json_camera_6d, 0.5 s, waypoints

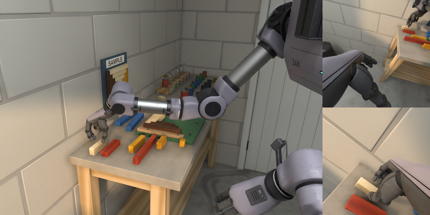R -249 122 1047, -2 93 35, -94 -14 32, 30, tips 15 24 125, 22 69 125, 5 69 126, -11 40 66, -27 38 59. L 204 232 684, 13 47 87, 96 -29 1, 96, tips 15 12 123, 26 -105 124, 5 -106 125, -16 -106 122, -40 -102 103. Base. Camera 1387, 2 -93 -36
{"right": {"position": [-0.249, 0.122, 1.047], "rotation": [-0.349, 0.326, -0.879, -0.937, -0.140, 0.320], "gripper": 0.030, "thumb": [0.015, 0.024, 0.125], "index": [0.022, 0.069, 0.125], "middle": [0.005, 0.069, 0.126], "ring": [-0.011, 0.040, 0.066], "little": [-0.027, 0.038, 0.059]}, "left": {"position": [0.204, 0.232, 0.684], "rotation": [-0.254, -0.833, 0.491, 0.958, -0.287, 0.010], "gripper": 0.096, "thumb": [0.015, 0.012, 0.123], "index": [0.026, -0.105, 0.124], "middle": [0.005, -0.106, 0.125], "ring": [-0.016, -0.106, 0.122], "little": [-0.040, -0.102, 0.103]}, "base": [0.000, 0.000, 0.000]}

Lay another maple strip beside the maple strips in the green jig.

{"right": {"position": [-0.252, 0.143, 1.056], "rotation": [-0.348, 0.327, -0.879, -0.937, -0.142, 0.318], "gripper": 0.030, "thumb": [0.015, 0.026, 0.125], "index": [0.022, 0.069, 0.125], "middle": [0.005, 0.068, 0.126], "ring": [-0.011, 0.040, 0.066], "little": [-0.027, 0.038, 0.059]}, "left": {"position": [0.204, 0.232, 0.684], "rotation": [-0.254, -0.833, 0.491, 0.958, -0.287, 0.009], "gripper": 0.096, "thumb": [0.015, 0.012, 0.123], "index": [0.026, -0.105, 0.124], "middle": [0.005, -0.106, 0.125], "ring": [-0.016, -0.106, 0.122], "little": [-0.040, -0.102, 0.103]}, "base": [0.000, 0.000, 0.000]}
